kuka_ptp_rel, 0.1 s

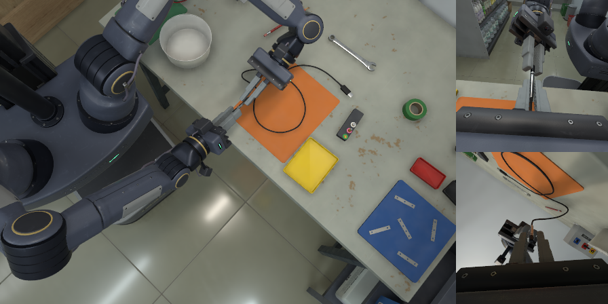R joints -30 74 26 89 107 28 155, 315 381 918, -13 97 -21, -76 -23 -61, 16. L joints -85 -43 -124 85 2 93 56, 308 432 920, 11 -89 -45, -99 -13 1, 7. Torso joints 465. Camera 512 182 1760, -15 14 -98, 64 77 2

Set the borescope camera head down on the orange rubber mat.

R: PTP_REL {A1 0.03, A2 0.02, A3 -0.01, A4 -0.01, A5 0.05, A6 0.12, A7 -0.16}
R: GRIP(0.0)
L: GRIP(0.3)
